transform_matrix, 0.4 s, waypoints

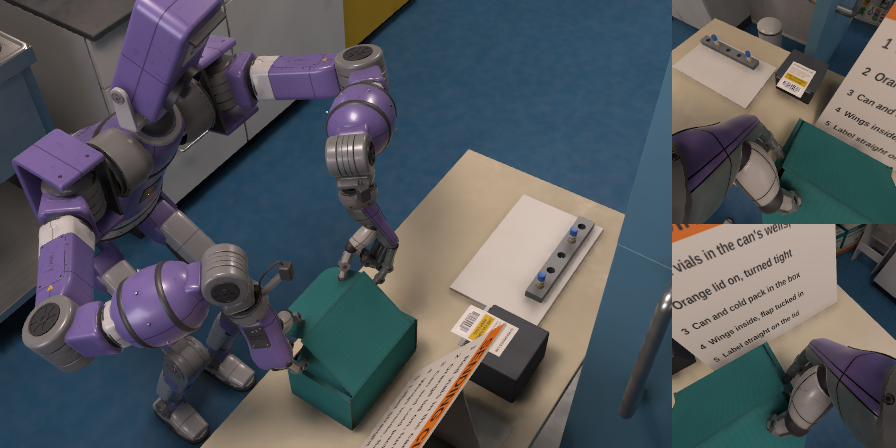R 588 -172 154, -4 66 -75, 54 -62 -57, 30, tips 15 15 124, 15 78 125, 6 43 74, -10 41 66. L 590 -11 154, -5 -66 -75, -55 -61 57, 31, tips 15 -15 124, 15 -78 125, 6 -43 75, -10 -40 66. Base. Camera 1150 -732 1275, -44 52 -73, 80 59 -6
right matrix: 0.841 0.540 -0.038 0.588 0.426 -0.618 0.661 -0.172 0.333 -0.572 -0.749 0.154; gripper: 0.030; thumb: 0.015 0.015 0.124; index: 0.015 0.078 0.125; middle: 0.006 0.043 0.074; ring: -0.010 0.041 0.066
left matrix: 0.833 -0.552 -0.046 0.590 -0.440 -0.608 -0.661 -0.011 0.337 0.571 -0.749 0.154; gripper: 0.031; thumb: 0.015 -0.015 0.124; index: 0.015 -0.078 0.125; middle: 0.006 -0.043 0.075; ring: -0.010 -0.040 0.066
base: 0.000 0.000 0.000

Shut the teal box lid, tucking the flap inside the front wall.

right matrix: 0.921 0.391 0.005 0.609 0.259 -0.619 0.741 -0.181 0.293 -0.681 -0.671 0.212; gripper: 0.046; thumb: 0.015 0.005 0.124; index: 0.015 0.088 0.125
left matrix: 0.908 -0.419 0.006 0.619 -0.270 -0.597 -0.755 0.016 0.320 0.684 -0.655 0.197; gripper: 0.016; thumb: 0.015 -0.026 0.124; index: 0.016 -0.067 0.124; middle: 0.006 -0.043 0.072; ring: -0.010 -0.040 0.063
